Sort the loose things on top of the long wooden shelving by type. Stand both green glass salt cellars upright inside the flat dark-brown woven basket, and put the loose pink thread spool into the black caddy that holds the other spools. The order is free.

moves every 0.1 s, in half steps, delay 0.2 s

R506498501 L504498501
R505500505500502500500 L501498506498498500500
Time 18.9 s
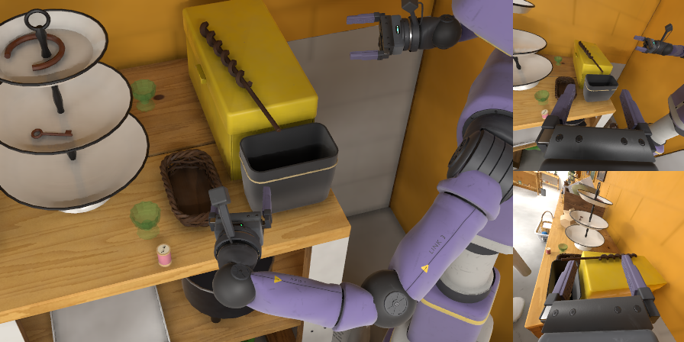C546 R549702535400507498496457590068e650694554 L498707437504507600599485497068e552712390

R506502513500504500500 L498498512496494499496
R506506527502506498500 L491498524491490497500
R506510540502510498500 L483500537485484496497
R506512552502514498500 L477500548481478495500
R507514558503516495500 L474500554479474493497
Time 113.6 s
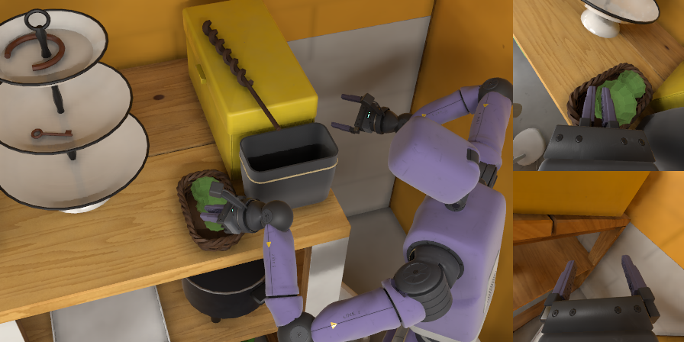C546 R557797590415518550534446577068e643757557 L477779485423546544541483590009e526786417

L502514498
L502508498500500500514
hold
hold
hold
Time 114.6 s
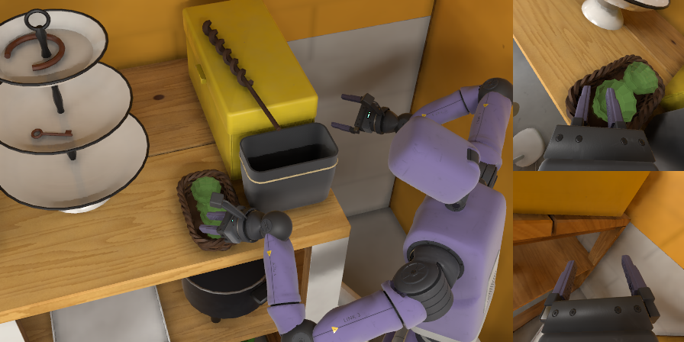C546 R557797590415518550534446577068e643757557 L477784485423546544541483590023e527788416

L513456480497504494503
L507466477490506487500
L500482476485508482506
L496498474485512478500
L492508473482514476500
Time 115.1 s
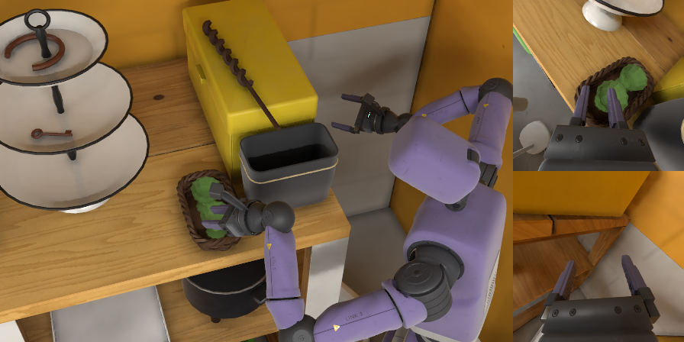C546 R557797590415518550534446577068e643757557 L479775480430556544543485589029e525780415

L492512475483512478500
L493512477485510480503
L495508482490508485500
L498504488493504491500
hold
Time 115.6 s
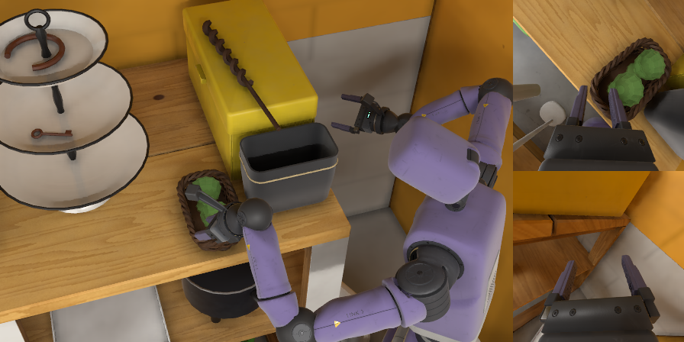C546 R557797590415518550534446577068e643757557 L477778474447574541551489585032e524776415

L501500496
L502500498500500500500
hold
L502500498
L500508498
L496518501
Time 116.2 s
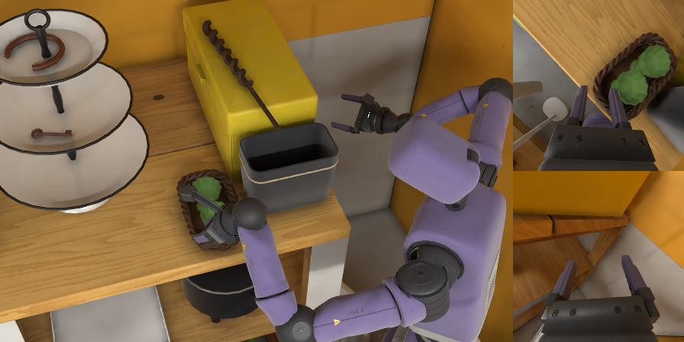C546 R557797590415518550534446577068e643757557 L477778474449576540551489585032e524775416

L492530503500502500500
L491540505
L491542505
L492538503
L496526503
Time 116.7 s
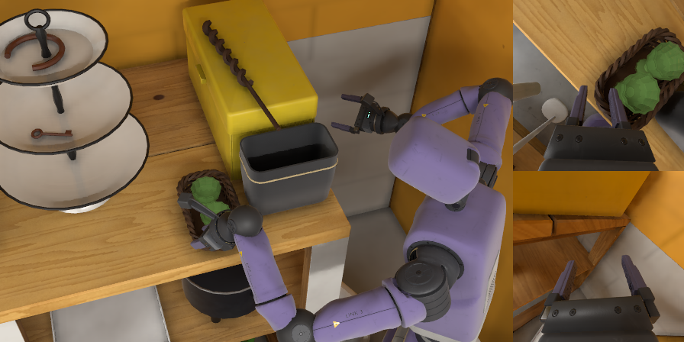C546 R557797590415518550534446577068e643757557 L474787475449576540552489585032e525779416

L500514500
hold
L502500498
L502498498500500500496
hold
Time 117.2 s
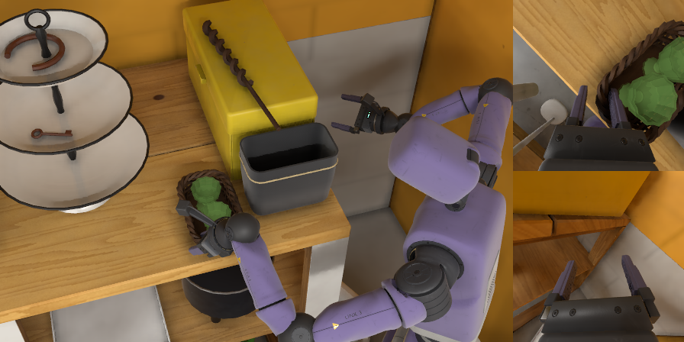C546 R557797590415518550534446577068e643757557 L473791476449576540552489585032e525781415

L502498498500500500496
hold
L502498498500500500496
hold
L502500498500500500496
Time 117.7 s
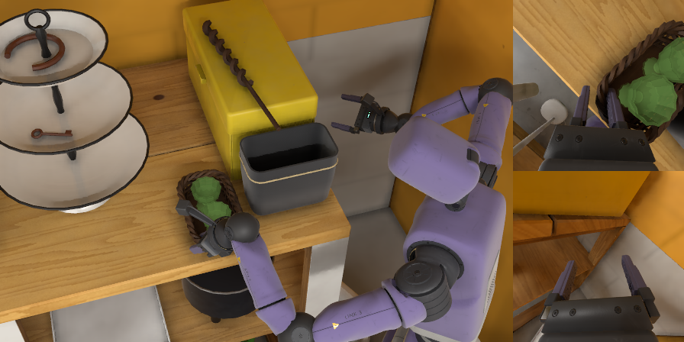C546 R557797590415518550534446577068e643757557 L473791476449576540552490585021e525781416

hold
L502500498502500500496
hold
L501500496500502502496
hold
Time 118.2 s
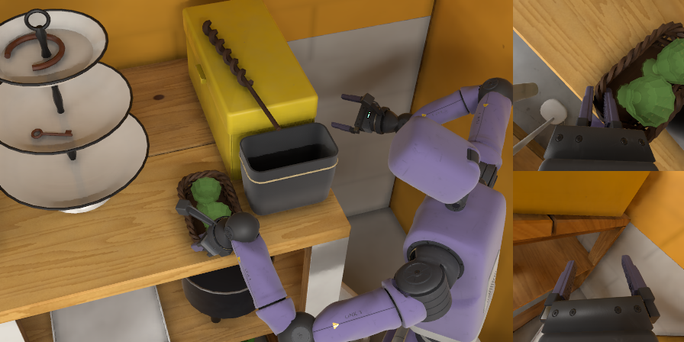C546 R557797590415518550534446577068e643757557 L473791476449576540551489585015e525781416

L501500496500500500496
hold
hold
L500500500
L497500505
L490500514
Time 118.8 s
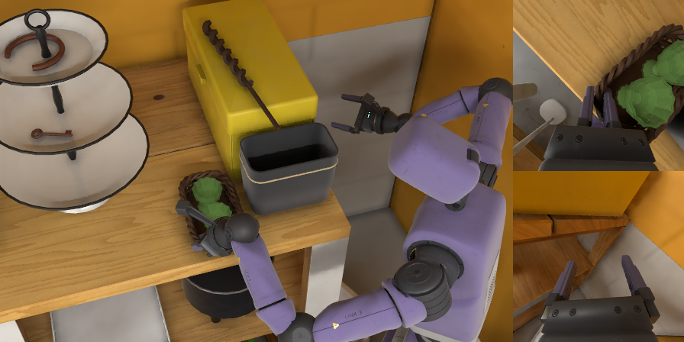C546 R557797590415518550534446577068e643757557 L473791476450576541552489585013e525781415

L487500522498500502500
L484500527
L482500527
L484500527
L484500527
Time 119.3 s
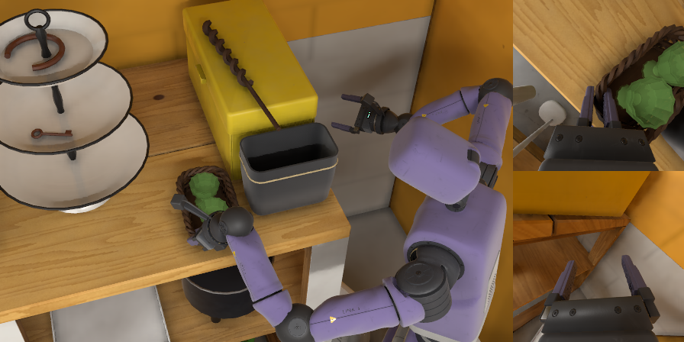C546 R557797590415518550534446577068e643757557 L470791481450576541552489585013e524780421

L482500527
L481500525
L485498522
L487498520498498502500
L490498516
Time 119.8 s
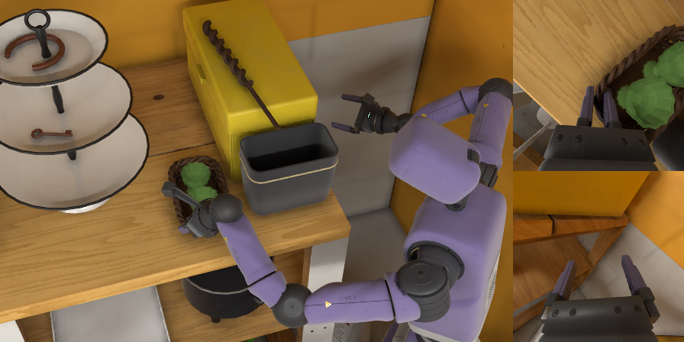C546 R557797590415518550534446577068e643757557 L465791489450576541552489585013e522778430

L495500509498498502517
hold
hold
hold
hold
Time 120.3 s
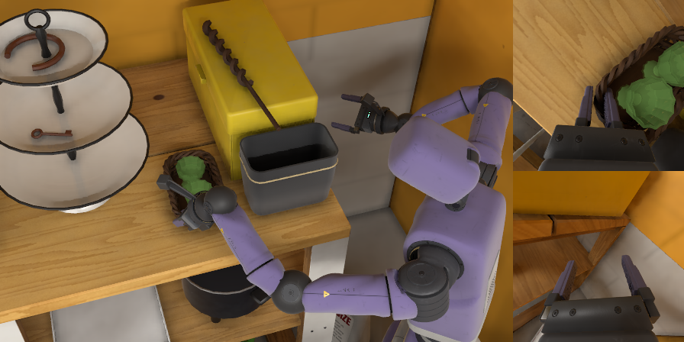C546 R557797590415518550534446577068e643757557 L462791493449576540551489585023e522776436

hold
hold
L503490495
L505478495
L507462493
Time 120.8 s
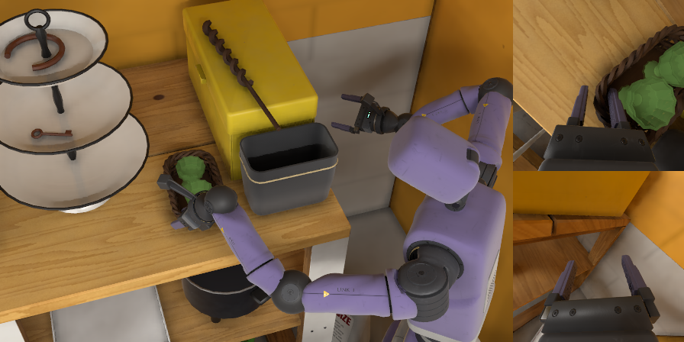C546 R557797590415518550534446577068e643757557 L462791493449576540551490585030e522776436

L510450488502502500500
L516442484502504502500
L521438477501508504506
L530436467501516506500
L538436458501522510513
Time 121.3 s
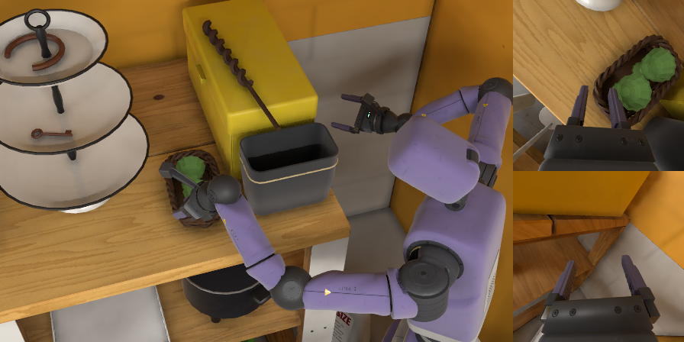C546 R557797590415518550534446577068e643757557 L465779490449575541553490584030e522771434

L545438451502526512500
L549440446500528512505
L547444447500528512500
L542450453502526512500
L529462465501518508500
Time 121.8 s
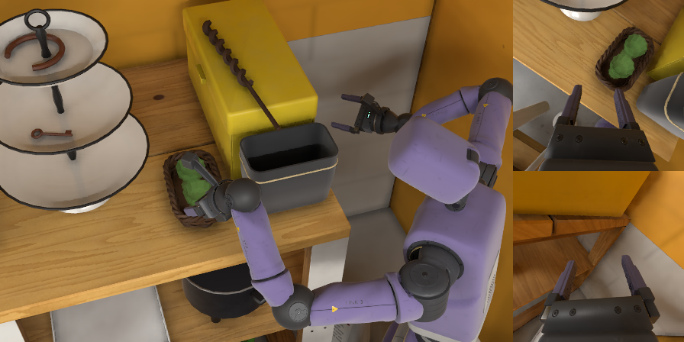C546 R557797590415518550534446577068e643757557 L476761478452570553571496570048e522768422

L519476479501512504500
L511490490
L505498495
hold
hold
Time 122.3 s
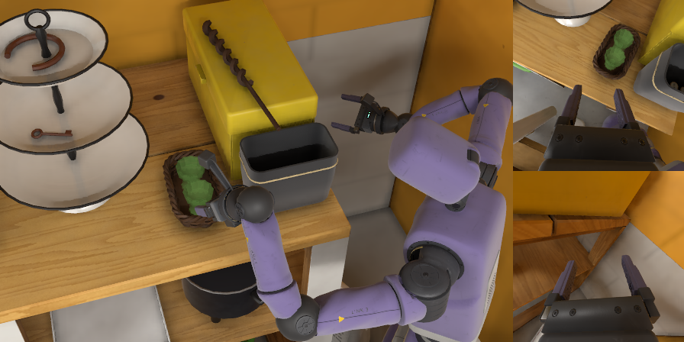C546 R557797590415518550534446577068e643757557 L482754472455567559579500561048e524766415

hold
hold
hold
hold
hold
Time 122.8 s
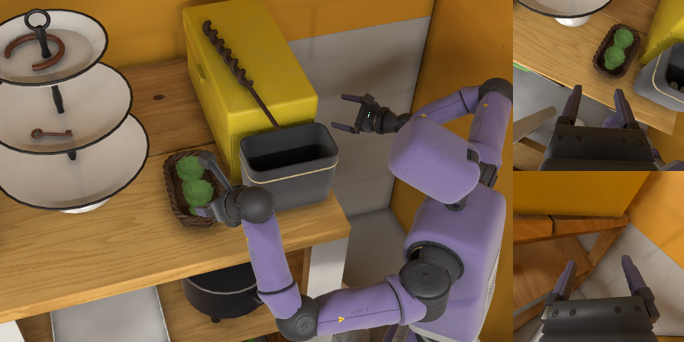C546 R557797590415518550534446577068e643757557 L482754472455567559579500561048e524766415

hold
hold
hold
hold
hold
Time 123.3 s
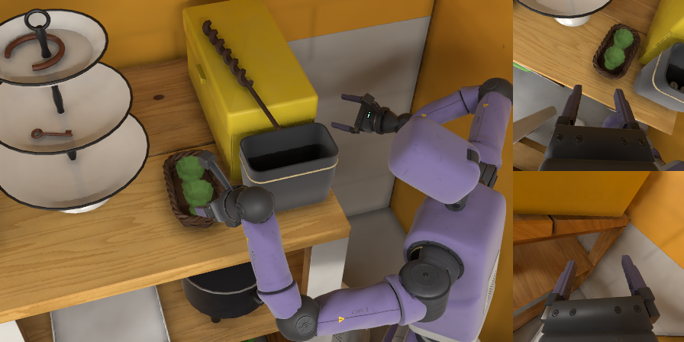C546 R557797590415518550534446577068e643757557 L482754472455567559579500561048e524766415

done
